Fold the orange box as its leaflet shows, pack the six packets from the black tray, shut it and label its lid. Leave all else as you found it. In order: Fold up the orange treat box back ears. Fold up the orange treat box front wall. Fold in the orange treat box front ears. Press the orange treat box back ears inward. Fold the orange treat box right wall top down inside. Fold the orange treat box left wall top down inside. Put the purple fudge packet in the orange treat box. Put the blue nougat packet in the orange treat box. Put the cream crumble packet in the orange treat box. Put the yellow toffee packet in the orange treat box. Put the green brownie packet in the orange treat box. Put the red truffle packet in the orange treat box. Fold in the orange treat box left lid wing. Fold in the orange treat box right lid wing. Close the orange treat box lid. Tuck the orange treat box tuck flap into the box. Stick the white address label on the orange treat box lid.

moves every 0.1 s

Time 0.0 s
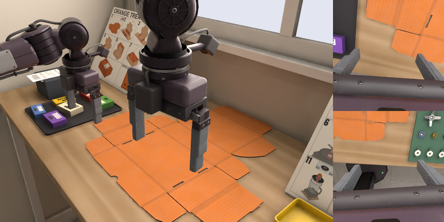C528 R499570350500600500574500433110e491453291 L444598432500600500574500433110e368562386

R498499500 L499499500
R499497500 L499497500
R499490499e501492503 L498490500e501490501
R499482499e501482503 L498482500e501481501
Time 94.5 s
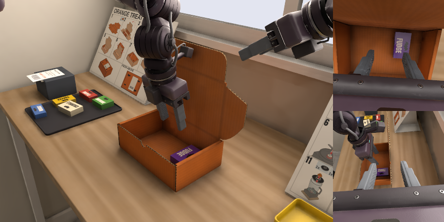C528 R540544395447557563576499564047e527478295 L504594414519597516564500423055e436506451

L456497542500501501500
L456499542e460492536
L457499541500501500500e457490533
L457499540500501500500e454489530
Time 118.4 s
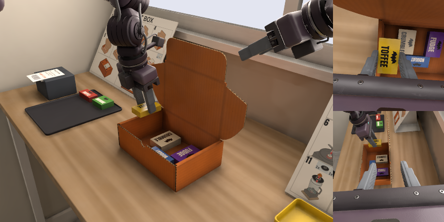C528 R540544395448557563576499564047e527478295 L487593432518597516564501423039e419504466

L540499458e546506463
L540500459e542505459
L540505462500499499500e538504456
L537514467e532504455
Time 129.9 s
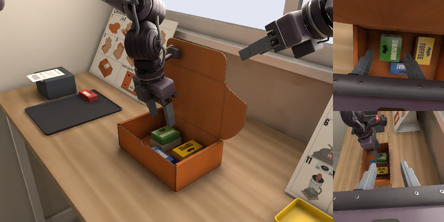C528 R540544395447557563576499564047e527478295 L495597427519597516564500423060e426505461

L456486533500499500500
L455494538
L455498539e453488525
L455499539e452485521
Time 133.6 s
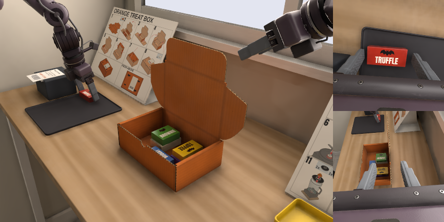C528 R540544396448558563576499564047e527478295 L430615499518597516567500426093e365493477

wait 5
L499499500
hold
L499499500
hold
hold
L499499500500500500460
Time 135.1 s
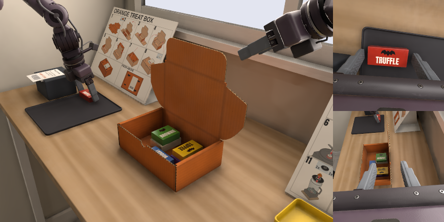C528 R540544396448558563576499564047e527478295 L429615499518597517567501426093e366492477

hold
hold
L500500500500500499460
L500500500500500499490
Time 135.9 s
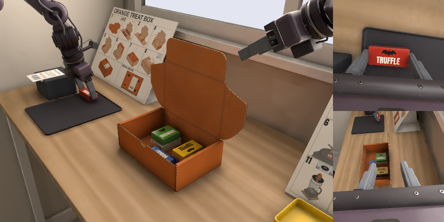C528 R540544396448558563576500564047e527478295 L430611499518597517567500426074e363490477

L513456480
L523469465500501500500
L531482457
L534490455499501501500e529508507
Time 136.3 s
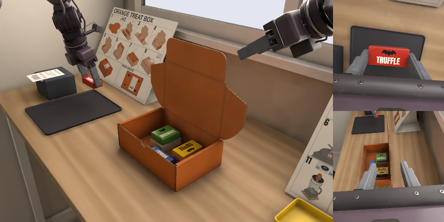C528 R540544396448558563576499564047e527478295 L439597486519597517567500426074e363487477

L534493454e534509507
L533492454500501500500e536511504
L532492453e539513502
L531493453500501500500e542514500
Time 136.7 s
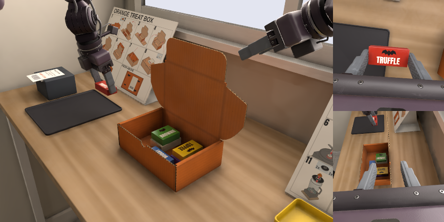C528 R540544396447558563576500564047e527478295 L454594466518597516566500425074e378492479

L532495453e548515496
L532497453500501500500e549516492
L532498453e551516487
L531500454e551516482
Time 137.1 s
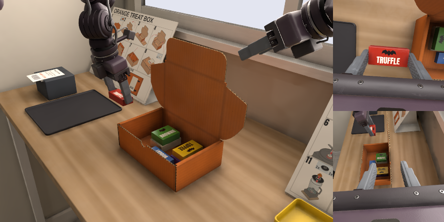C528 R540544396448558563576499564047e527478295 L469592445518597516565500424074e399499476

L532500454e550515478
L531499453e548514474
L531499453e547512470
L531501453e544511466
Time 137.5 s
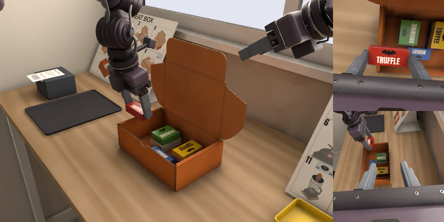C528 R540544396448557563576499564047e527478295 L483593425518597516565500424074e420505465

L529507455500501500500e539510463
L526515460e532510463
L516532476
L505544492e498524482
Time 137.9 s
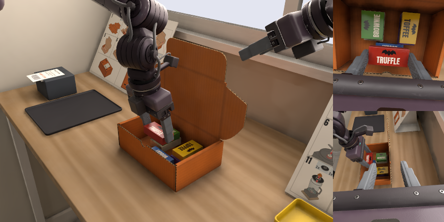C528 R540544395447557563576499564047e527478295 L495598409518597516564501423074e434510450

L499535501e491520491
L497518503
L497508502500500499500
L498504500
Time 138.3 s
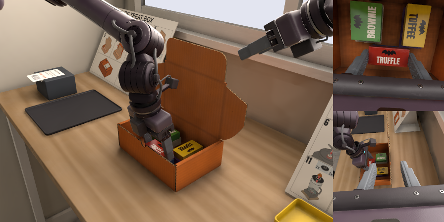C528 R540544396448558563576499564047e527478295 L495611408518597516564500423074e431516447

hold
hold
hold
hold
L498501500499500500514
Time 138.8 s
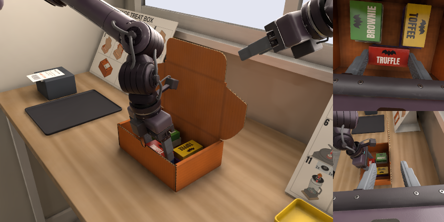C528 R540544396448557563576499564047e527478295 L495611408518597516564501423074e432516447

L498501500499500500511
hold
hold
hold
hold
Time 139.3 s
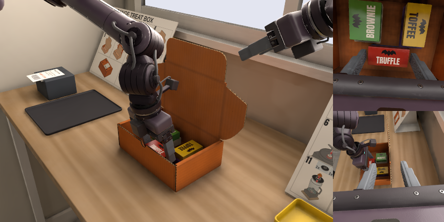C528 R540544396447557563576499564047e527478295 L495612408518597516564500423085e431516447

L498485501
L498460500
L493450510501503497500e496483521
L481459527503509494500
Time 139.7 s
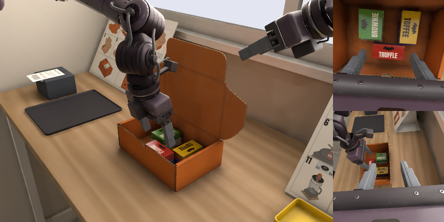C528 R540544395447557563576499564047e527478295 L494598410520597516563499422085e430512452

L472472541505514491500
L467483547505517489500
L464488549505518489500e432468547
L463489549505517489500e426462538
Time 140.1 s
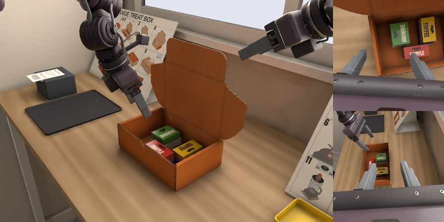C528 R540544396447557563576499564047e527478295 L481590429538591516542498409085e405501474

R495503503 L468488546505518488500e423463525
R490510510 L474488545504521487500e423468512
R486514515 L483487546503524485500e431473502
R484516517 L498486546501529482500e450479497
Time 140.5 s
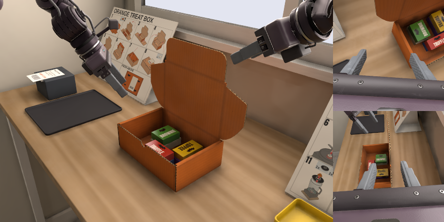C528 R537547399447558563576500564047e527480297 L470585447555583508517498401085e372487480

R485515518 L511485544499533481500
R485515518 L525486542498534481500
R486514516 L536489538498531483500
R489512512 L546493530498524489500
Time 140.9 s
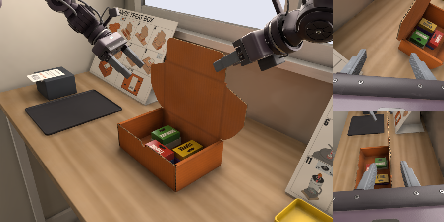C528 R530554408447558563576500565047e528485301 L479579468573562471463500407085e371485480

R493508507 L547496521498515494500e556511503
R496503502 L529497509498507497500
L507498501
hold
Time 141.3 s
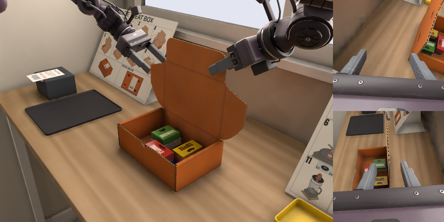C528 R529557410447558563576500565047e528486302 L493578475571557459450500413085e386487481

L497498498
hold
hold
R501500501 L501501500
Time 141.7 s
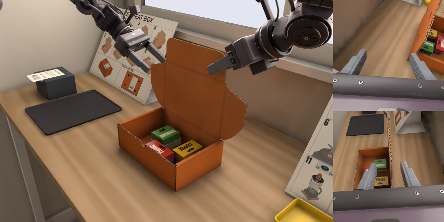C528 R528557410448558563576499564047e528486303 L492578474571557459450500413085e386487481

L501501500
hold
R498499499
hold
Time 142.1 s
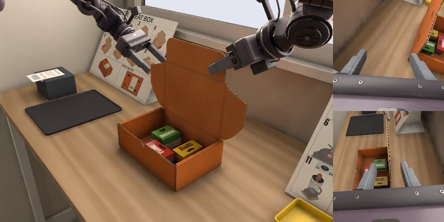C528 R528557410448558563576499564047e528486303 L493579474571557459450500413085e386488481

R499500500500500500460 L499499499501500500469
R499500499500500500460 L502500496
R498499499500500501460 L506502491
R498499499 L508502486500501500500
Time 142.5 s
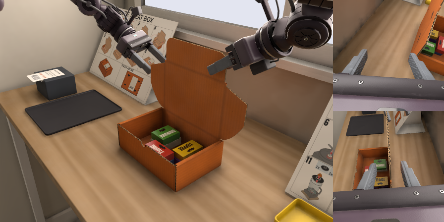C528 R528557410447557563576500564047e528486303 L494579473571558460450501413074e387488481

L508501485500502500500
R499499499500500500466 L505501485500502500500
L500502485500502500500
L494502485500502500500
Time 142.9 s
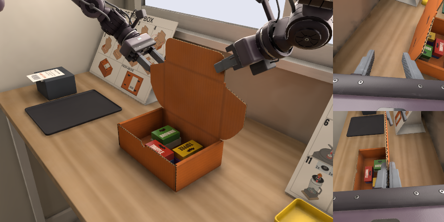C528 R528557410447557563576500564003e528486303 L497580467570558458448500415054e389489480

L489502486500502500500
L486502486500503500500
L487503484500504500500
L490503481500505500500
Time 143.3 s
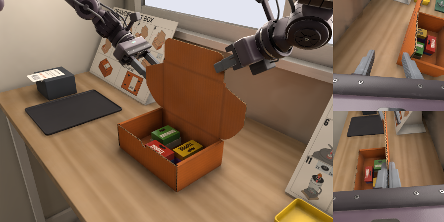C528 R528557410447557562576500565002e528486303 L492581461568558455445500417053e387489481

L493503479500506500500
L497504478500507500500
L500505477500508500500
L505506477500508500500e521503497
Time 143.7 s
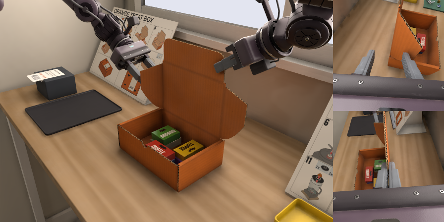C528 R528557410446557562576501565002e528486303 L491583452563557448436501423053e389490480

L509506478500508500500e526504496
L508499483501509501500
L503491491502509502500
L504488492501508500500
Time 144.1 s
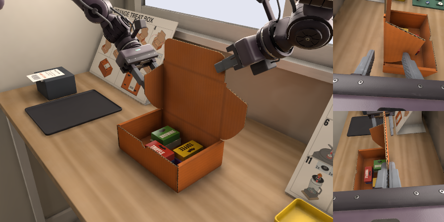C528 R528557410447557562576500565002e528486303 L494583445555559441427500432054e397488480

L508491487499505499500
L511495483
L511497484499500499500
L509498487
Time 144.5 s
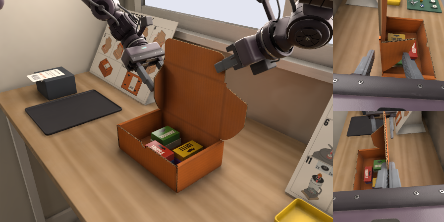C528 R528557410447557562576500565002e528486303 L498581440553558438423500436054e401488479

L507499491
L505499496
hold
L499499500
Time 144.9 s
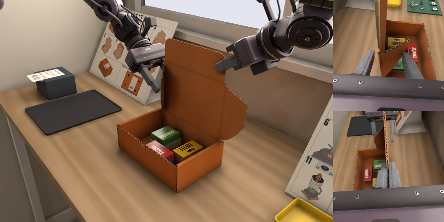C528 R528557410447557562576500565002e528486303 L500580437553558437423500436054e403489478

hold
hold
hold
hold
L498499500
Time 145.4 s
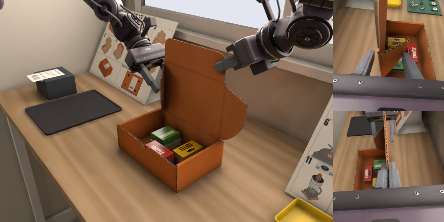C528 R528557410447557562576500565002e528486303 L500580437553558438424500436054e403489478

hold
L498498500
hold
hold
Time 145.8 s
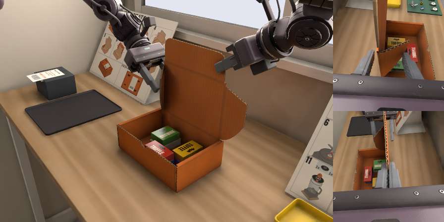C528 R528557410447557562576500565002e528486303 L500580437553558438424500435054e402489478

L501500501500500500460
R498499500 L503500502500500500460
L504499503500500500460
L504499504
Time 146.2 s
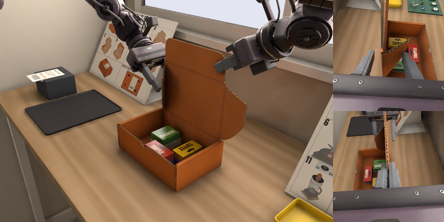C528 R528557410447557563577500564002e528486303 L501580438552558437423500436047e403489478

L503499503
L501499502500500500460
hold
hold
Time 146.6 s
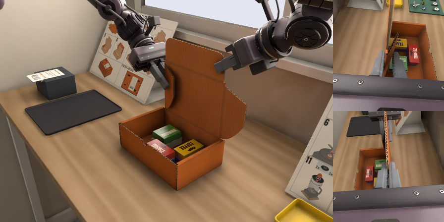C528 R528557410447557563577500564002e528486303 L502580439552558437423500436014e404489478

hold
hold
hold
hold
R499499499500501499540
